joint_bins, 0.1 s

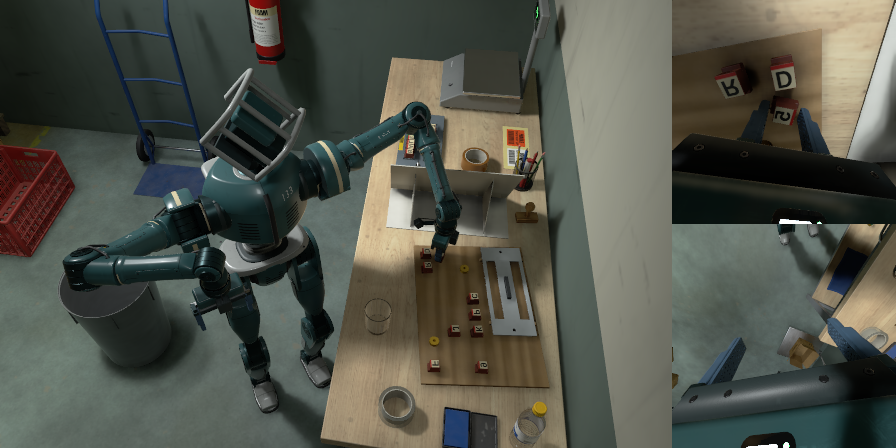R joints 132 53 -104 116 -59 97 -118, 360 -210 346, 0 0 -100, 0 100 0, 110. L joints 51 105 -84 112 87 -56 48, 255 516 38, 0 0 -100, -63 78 0, 39. Torso joints 498. Base. Camera 1161 -271 1560, -59 27 -76, 44 90 -3

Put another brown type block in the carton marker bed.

128 128 128 128 128 128 128 255 128 128 128 128 128 128 128 0 128 128 128 128
